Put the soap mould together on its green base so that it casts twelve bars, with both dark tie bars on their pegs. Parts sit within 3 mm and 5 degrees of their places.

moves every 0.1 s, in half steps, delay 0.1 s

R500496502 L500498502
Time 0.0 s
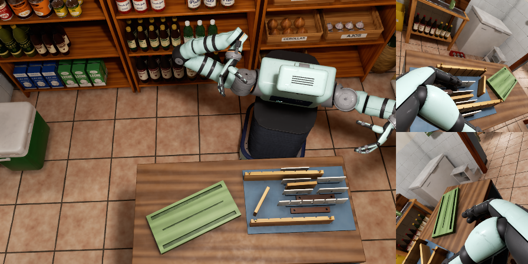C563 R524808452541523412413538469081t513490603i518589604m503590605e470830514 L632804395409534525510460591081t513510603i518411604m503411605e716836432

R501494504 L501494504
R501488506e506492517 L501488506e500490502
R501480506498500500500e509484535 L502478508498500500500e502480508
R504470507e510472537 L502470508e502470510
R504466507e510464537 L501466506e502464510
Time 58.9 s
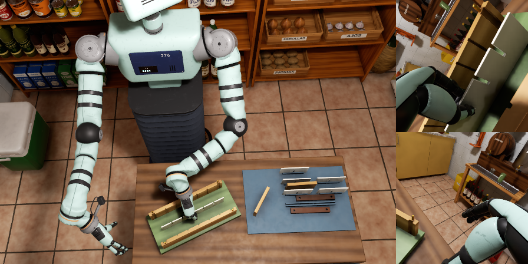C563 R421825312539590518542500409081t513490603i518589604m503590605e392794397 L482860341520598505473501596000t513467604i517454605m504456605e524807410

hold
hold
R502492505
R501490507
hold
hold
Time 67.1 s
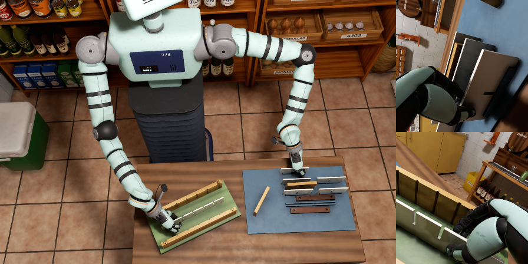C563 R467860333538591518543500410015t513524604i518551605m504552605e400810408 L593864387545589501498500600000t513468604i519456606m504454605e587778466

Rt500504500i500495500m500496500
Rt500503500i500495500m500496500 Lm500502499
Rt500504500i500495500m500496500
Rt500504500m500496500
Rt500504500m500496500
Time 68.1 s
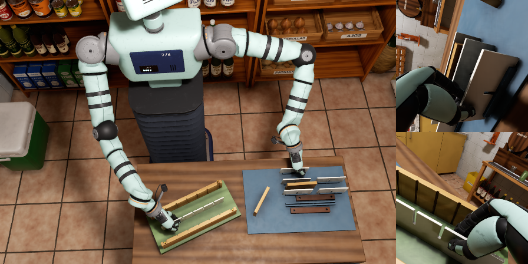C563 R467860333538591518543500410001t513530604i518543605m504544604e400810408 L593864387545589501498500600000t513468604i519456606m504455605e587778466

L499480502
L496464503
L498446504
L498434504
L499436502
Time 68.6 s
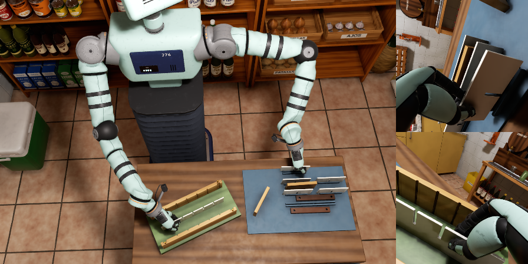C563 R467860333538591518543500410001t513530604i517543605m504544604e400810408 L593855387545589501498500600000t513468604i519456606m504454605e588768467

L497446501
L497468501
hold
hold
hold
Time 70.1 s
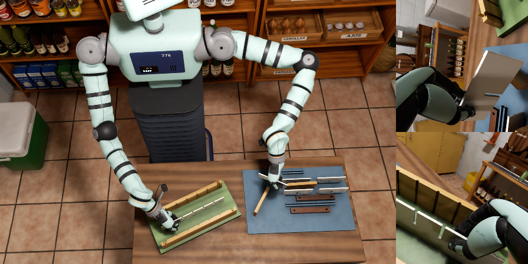C563 R467860333538591518543500410001t513530604i517543605m504544604e400811408 L560836360544589487545491589000t513468604i518456606m504454605e584771448

L409496459503530499500
L408496463504530497500
L405496469504530497500
L404496472504530497500
Rt500507498i500494498m500498499 L402496476504532497500
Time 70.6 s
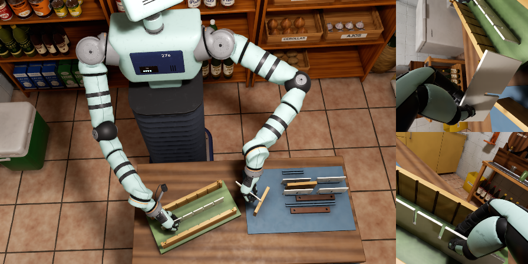C563 R467860333538591518543500410001t513530604i517543605m504544604e400811408 L534836349541589478568486572000t513468604i517456606m504454605e576778432

L401498480505532496500
L401496484504530497500
L402496487502530496500
L411504492502526496500
L426516498501520498500
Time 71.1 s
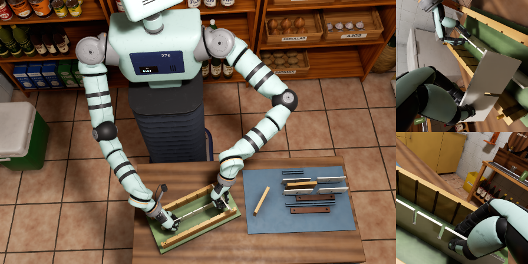C563 R467860333538591518543500410000t513530604i518542605m504544604e400811408 L508837344537588470585481549000t513468604i517456606m504455605e563782418

L454524500500510500500
L481528501
L495518504500500500500
hold
hold
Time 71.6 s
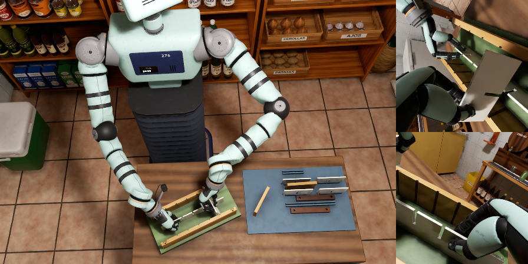C563 R467860333538591518543500410000t513530604i518542605m504544604e400811408 L502842344536588469587481545000t513468604i517456606m504455605e559786416

hold
L499496502503504499500
L500498504506506501500
L500500504502502501500
L500500504498500499500
L498502504
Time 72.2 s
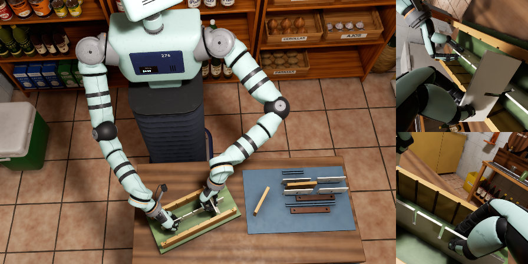C563 R467860333538591518543500410000t513530604i518542605m504544604e400811408 L502843344535589470588480543000t513468604i517456606m504455605e559786416

L498504504498500499500
L498502504
L496502503
L496502503498496499500
L495500504496494498500
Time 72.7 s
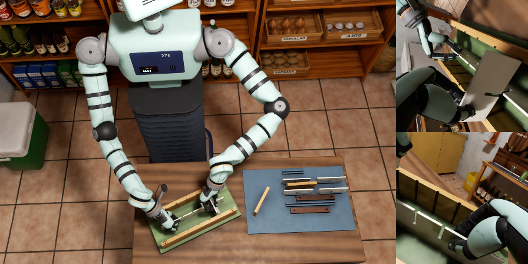C563 R467860333538591518543500410000t513530604i518542605m504544604e400811408 L502845344535588469588480543000t513468604i517456606m504455605e559787416

L495498504498496499500
L497498505i500508497m500501500
L500498504500500504500
L504500502500502509500
L504500502499506515500
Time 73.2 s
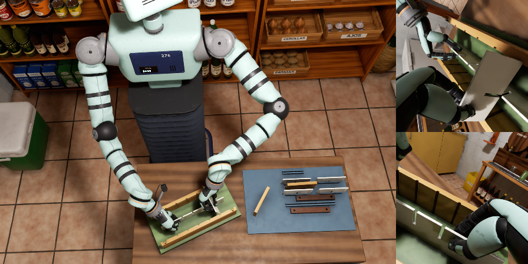C563 R466860333538591518543500410000t513530604i518542605m504544604e400811408 L502845345534589469587482545000t513468604i518456606m504454605e560788417

Rt501508498 L504500505496508520500
L511504506491504525500
L515504506490500526500
L511502506493500517500
hold
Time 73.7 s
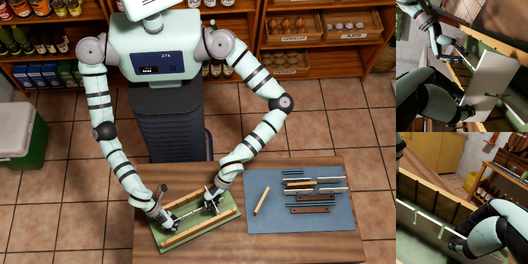C563 R467859333538591518543500410000t513530604i518543605m504544604e400811408 L504847345515592463590503543000t513468604i518456606m504454605e566791424

hold
hold
hold
L501506503498500504500
L503516504494498506500
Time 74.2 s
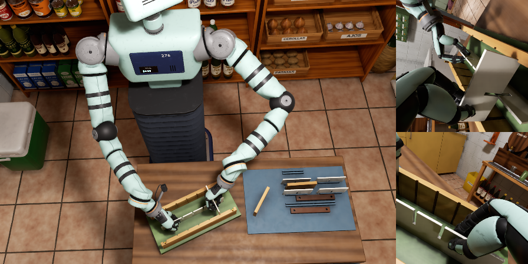C563 R466860333538591518543500410000t513530604i518543605m504544604e400811408 L504847345514591462590504543000t513468604i518456606m504454605e566791425

L501522503495498504500
L499522502
L497514501
hold
L498500504
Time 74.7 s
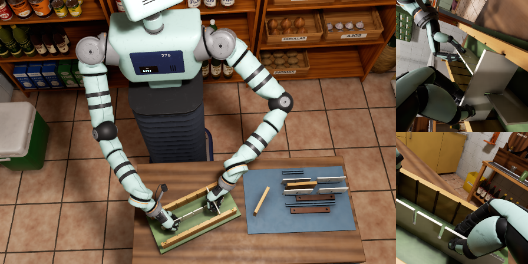C563 R467860333538591518543500410000t513530604i518543606m504544604e400811408 L505853345511591460590508543000t513468604i518456606m504454605e565795426

L500500504
hold
L496498503
L496500503
L498502504
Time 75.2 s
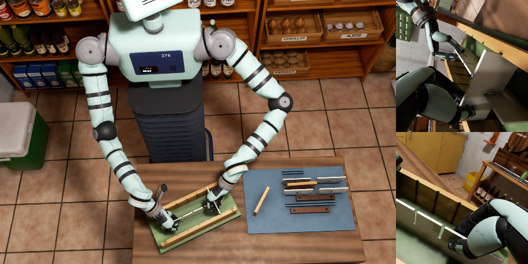C563 R467860333538591518543500410000t513530604i518543605m504544604e400811408 L505853345511591460590508543000t513468604i518456606m504454605e565795426

hold
hold
hold
Rt501504499i500497499m500499500 L496510503
Rt500499500i500499500m500499500 L496524503
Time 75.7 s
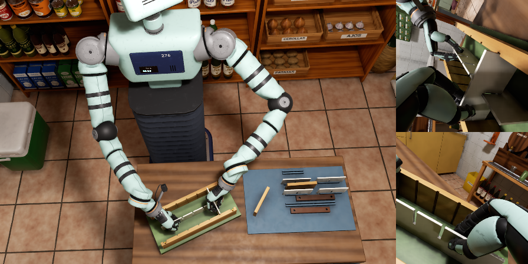C563 R467859333538591518543500410000t513530604i518543606m504544604e400811408 L505855345511591460590508543000t513468604i518456606m504454605e564796427

Ri500501500m500501500 L499524502
Rt500498500i500502500m500502500 L499516502
R498496504t500498500i500503500m500503500 L498508504
Rt500498500i500506500m500504500 L496500503
Rt500492500i501517499m500510501
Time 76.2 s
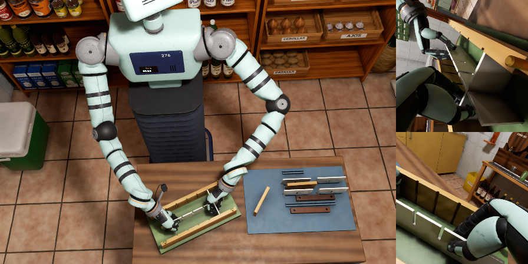C563 R467859333538591518543500410006t512527604i518544606m504546604e400811408 L505860345511591460590508543000t513468604i518456606m504454605e563798427

Rt500492500i500515499m500511501
Rt500495500
Rt500499500i499504500
R497490501 Lt501493498i499506498
R497462501i500499500 Lt500498499i500502499m500501500
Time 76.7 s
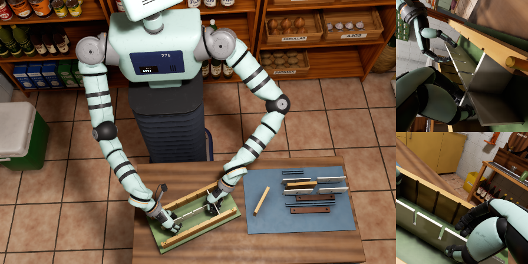C563 R467859333538591518543500410025t512521605i518558605m503557605e400811408 L505860345511591460590508543000t513468604i518456606m504454605e563798427

R496432503 Lt500501500i500499500m500499500
R490412506494498506500e468482487 Lt500501500i500499500m500498500
R481406510489498512500e459478484 Lt500502500i500498500m500497500
R457416515487496516500 Lt501502500i500497500m500497500
R432434520484496516500 L499490502t500506500i500493500m500494500
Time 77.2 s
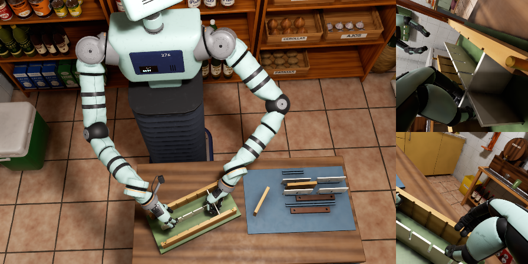C563 R461838335530595511544497410024t513521605i518557605m503557605e389808406 L505860345511591460590508543005t513471605i518454606m504452605e563798427

R414458523484496516500 L501458503t500508500i500490500m500493500
R403478527486496517500 L510430503500496500500t500505500m500494500
R400486527484496516500 L540428506501486498500
R400490527484496516500 L571440507499476497500
R402490528484496516500 L594466508499472497500
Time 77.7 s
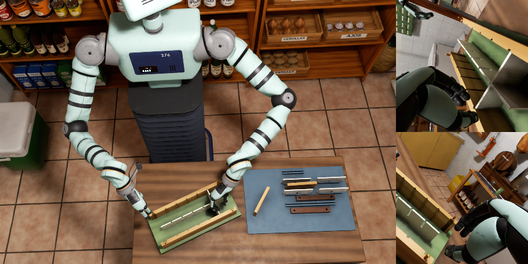C563 R436831341515599496548489413024t513521605i518557605m503557605e367810413 L514845346516591461585507552020t513477605i518444606m504445605e570790430

R402490528483496518500 L604488510501472498500
R401490526483496518500 L606496510499474497500
R401492526484496516500 L604500514499474497500
R400490525482498515500 L605502517501472498500
R399490526482498515500e437488561 L605500517501472498500
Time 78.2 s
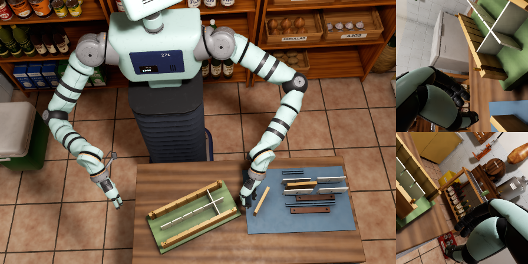C563 R408829347500598479553482417024t513521605i518557605m503557605e346808427 L543845349527591467569506572020t513477605i518444606m504444605e579784442

R400492527482496515500e442486564 L603500520500472496500
R404492525482496515500 L602500522500472496500
R414492523485498515500 L604500523501472498500
R424492522486498513500 L603500525501472498500
R440494517488498509500 L604500527502474496500
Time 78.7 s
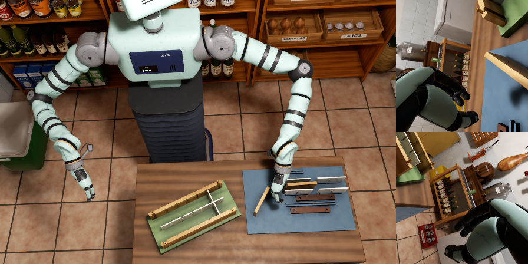C563 R383827353488592464558477422024t513521605i518557605m503557605e332802445 L573845356536590477547504588020t513477605i518444606m504444605e584779452

R457496511493500505500 L604500530502474496500
R478496506496500503500 L602500531499472497500
R494496503499500502500 L602500531499472497500
R499498502 L602502535502472496500
L601500540502472496500
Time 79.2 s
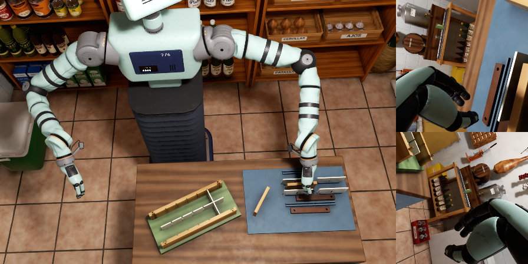C563 R377827354486591460559476423024t513521605i518557605m503557605e329800449 L602846364543590488523502597020t513477605i518444606m504444605e586775458

L599500541501472498500
L596502541501474498500
L585512540502476496500
L568524535502478496500
L541532520501488498500
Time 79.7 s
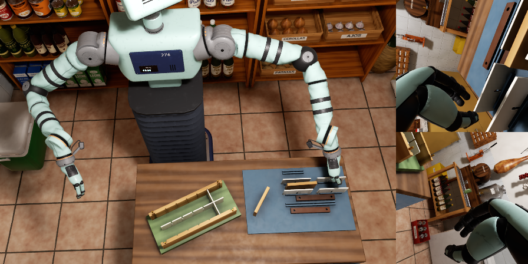C563 R377826354486591461559476423024t513521605i518557605m503557605e329800449 L626850376545589500499500600020t513477605i518444606m504444605e586776459

L514534508
L504520502
L499504502
hold
hold
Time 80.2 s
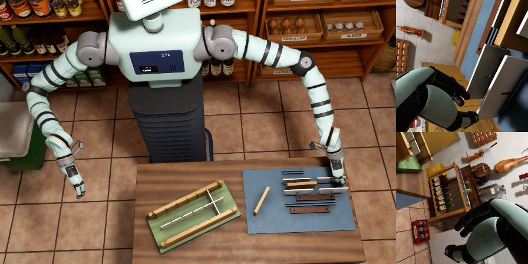C563 R377826354486591461559476423024t513521605i518557605m503557605e329800449 L629855376545589501498500600020t513477605i518444606m504444605e585779458

hold
Le497518510
Le494536515
L499498502e490544518
Le487550516
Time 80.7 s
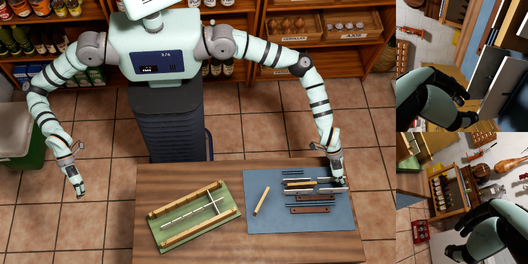C563 R377826354486591461559476423024t513521605i518557605m503557605e329800449 L628855376545589501498500600020t513477605i518444606m504444605e584786461

Le483554514
Le480556512
L499496502e474560506
Le470560500
Le466556495
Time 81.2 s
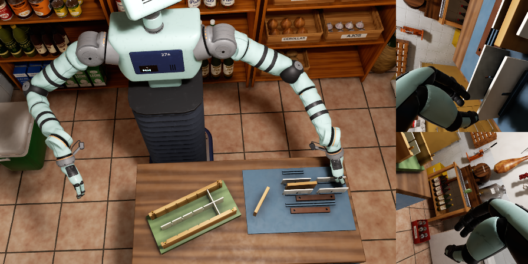C563 R377826354486591461559476423024t513521605i518557605m503557605e329800449 L628855376545589501498500600020t513477605i518444606m504444605e578801463

Le463556489
L499496502e470540488
L498498504501498498500
L499496502
hold
